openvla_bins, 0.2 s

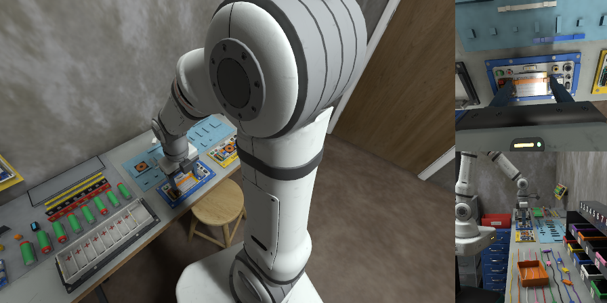R -144 90 642, 0 68 73, 70 -52 49, 73. Camera 557, 0 -68 -73

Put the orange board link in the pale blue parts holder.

128 129 128 128 128 128 169
